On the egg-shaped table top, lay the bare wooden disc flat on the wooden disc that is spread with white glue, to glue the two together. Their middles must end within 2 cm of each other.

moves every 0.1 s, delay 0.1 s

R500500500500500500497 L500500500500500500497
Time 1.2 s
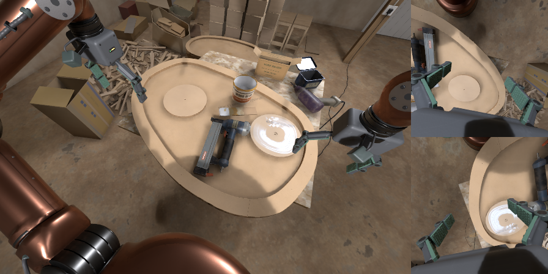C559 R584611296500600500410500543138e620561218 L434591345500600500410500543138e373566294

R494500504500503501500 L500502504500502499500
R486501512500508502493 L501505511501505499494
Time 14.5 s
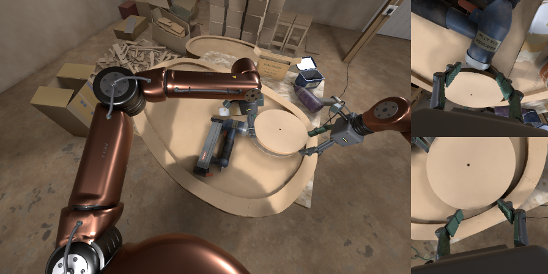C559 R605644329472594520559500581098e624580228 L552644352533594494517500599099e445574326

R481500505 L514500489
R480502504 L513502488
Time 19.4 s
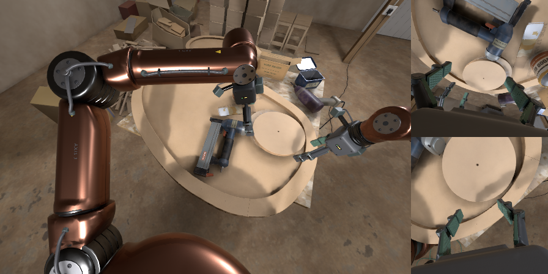C559 R595639317484596523583500556097e626571217 L541619341534594494517500599138e433562321

R496528502
R497518504499509499500
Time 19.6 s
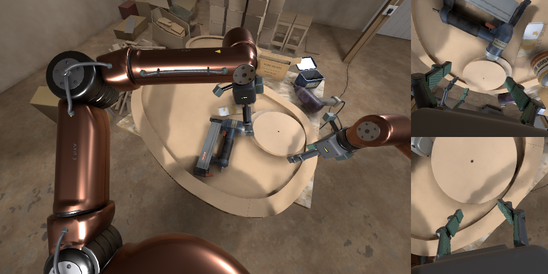C559 R594645317487596524589500546097e625571218 L541618341534594494517500599138e433561321

R497509506
R497504509
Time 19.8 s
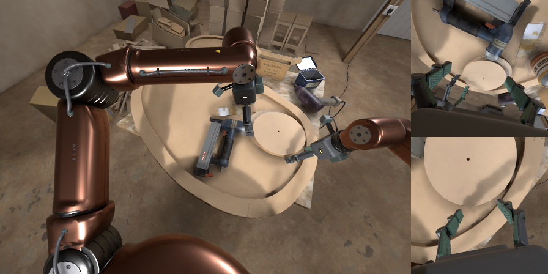C559 R593647318489597524591500542097e625570219 L541618341534594495517500599138e433561321

R497501511
R496500513
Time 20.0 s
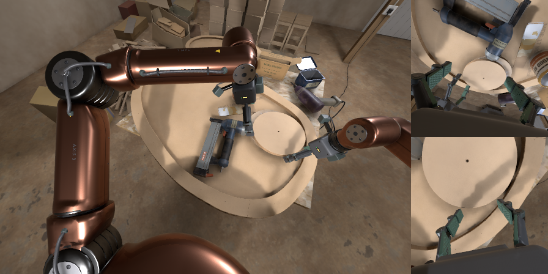C559 R593648319489597524591500541097e624571220 L541618341534594495517500599138e433561321

R496500514
R495499515
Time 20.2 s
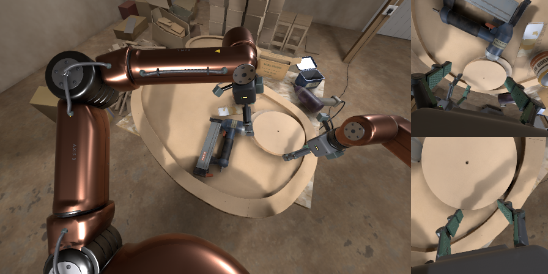C559 R592648321489597523591500541097e623571222 L541618341534594495517500599138e432561321

R496499515
R496499513
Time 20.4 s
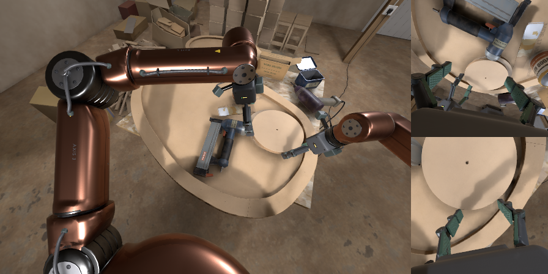C559 R592648323489597523591500542097e623571224 L541618341534594495517500599138e433561321

R497499511
R497500509
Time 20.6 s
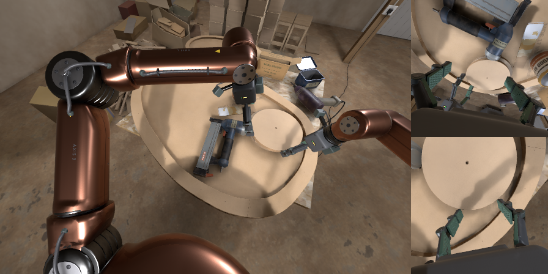C559 R591648325489597523591500542097e622571226 L541618341534594495517500599138e433561321

hold
hold
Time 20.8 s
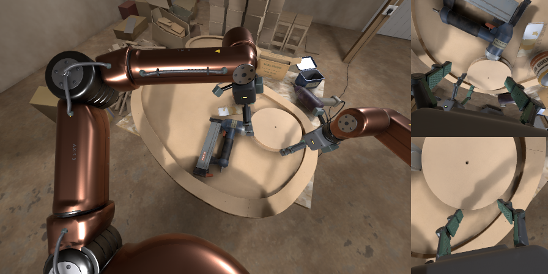C559 R591648326489597523591500542097e621571227 L541618341534594495517500599138e433561321

hold
L500500500
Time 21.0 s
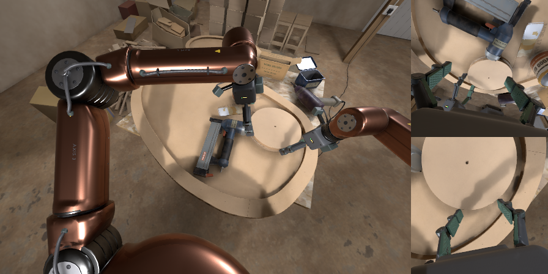C559 R591648327489597523591500542097e621572228 L541618341534594495517500599138e433561321

hold
R500499500
R500499499
R502497496
R503494493500500500505
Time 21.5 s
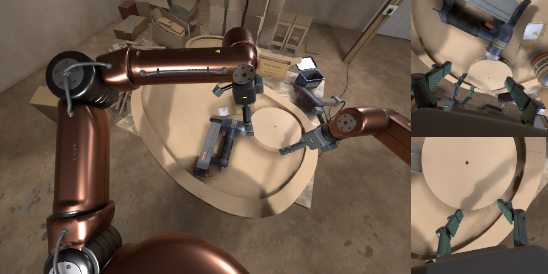C559 R591648327489597523591500542097e621572228 L541618341534594495517500599138e433562321

R505485489
R506475487500500500527
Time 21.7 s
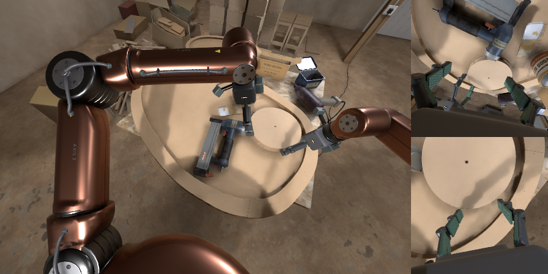C559 R591647326489597524591500542099e621571227 L541618341534594494517500599138e433562321

R506461486
R507450484500500500531e500482481
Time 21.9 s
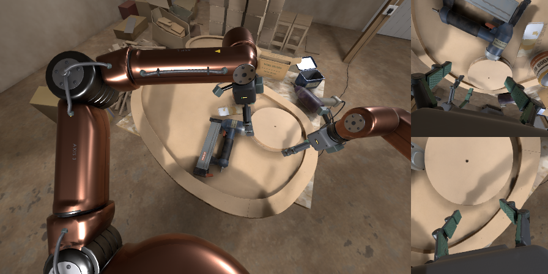C559 R592644324489597524591500542110e622570225 L541618341534594494517500599138e433562321

R508442482e499479478
R508439481
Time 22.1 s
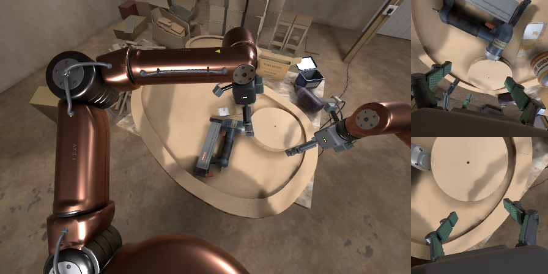C559 R594636321489597524591500542127e622569222 L541618341534594494517500599138e433562321

R508445481
R507455483
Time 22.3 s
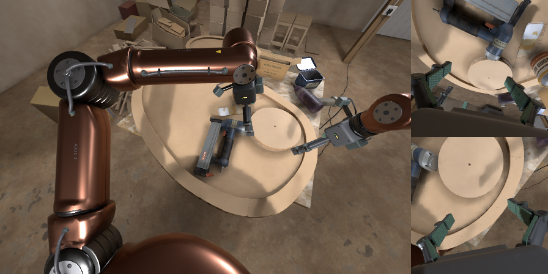C559 R595627319489596524591500542138e622566219 L542619341534594495517500599138e433562321

R505470488
hold
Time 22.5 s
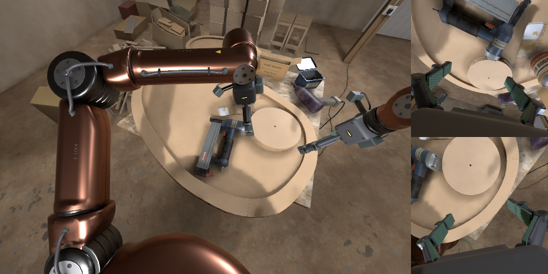C559 R596621316489596524591500542138e622564216 L541619341534594494517500599138e433562321

hold
R500497499
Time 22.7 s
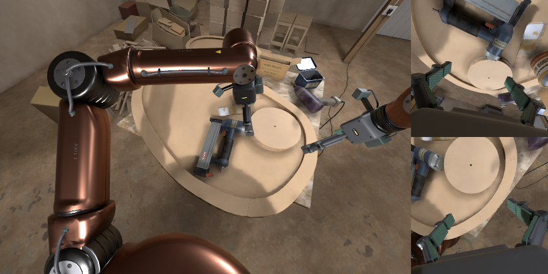C559 R597618316489597524591500542138e622563215 L541619341534594494517500599138e433562321

hold
hold
